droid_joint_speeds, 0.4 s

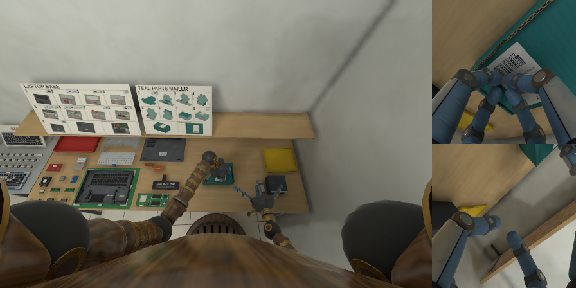R joints -30 -43 6 96 -112 -20 128, 381 -258 159, 90 4 -44, 44 2 90, 19, tips 0 -19 179, 143 0 160, 0 20 179, -146 0 158. L joints -19 0 -8 80 16 -71 -64, 478 -50 93, 2 -31 -95, -5 95 -31, 14, tips 0 15 178, 18 0 179, 0 -18 179, -18 0 179. Torso joints 722. Base. Head 0 60. Camera 98 -2 1169, 50 0 -87, 0 -100 0

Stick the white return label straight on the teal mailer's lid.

[0.00, 0.00, 0.00, 0.00, 0.00, 0.00, 0.00, 0.90, 0.000, 0.000, 0.000, 0.000, 0.000, 0.000, 0.000, 0.000, 0.000, 0.000, 0.000, 0.000, -0.02, -0.14, -0.03, 0.18, -0.03, -0.02, 0.07, 0.91, 0.000, -0.007, -0.003, 0.000, 0.000, 0.000, 0.000, 0.000, 0.000, 0.000, 0.000, 0.000, 0.001, 0.000, 0.000, 0.000, 0.00, 0.00]
